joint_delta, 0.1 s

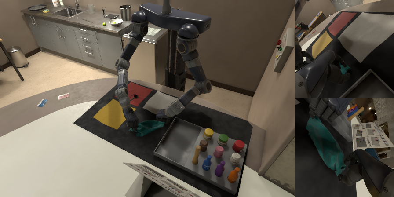R joints -8 49 -57 48 62 -41 -56, 553 158 35, 29 7 -95, 7 99 9, 25, tips 15 19 124, 15 75 125, 7 44 74, -10 40 66, -22 39 59. L joints 85 32 -81 89 64 -94 -90, 362 276 23, 0 7 -100, -2 100 7, 11, tips 15 -28 124, 15 -65 125, 6 -43 74, -10 -40 66, -22 -39 60. Torso joints 791. Base. Camera 1011 797 989, -51 -53 -67, -69 72 -4

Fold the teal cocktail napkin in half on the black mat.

R497499502493503505493500t500500500i500500500m500500500r500500500l501501499 L501497497493496505493499t500500500i500500500m500500500r500500500l500500500 B500500500
